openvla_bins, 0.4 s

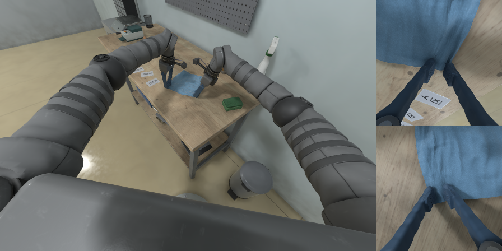R 50 -187 743, -37 39 84, 42 -74 53, 16. L -128 -255 794, -13 52 84, -42 74 -53, 16. Camera 1416, 0 -58 -82

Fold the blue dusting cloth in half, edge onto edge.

129 127 129 129 128 128 9 128 127 129 128 127 128 18
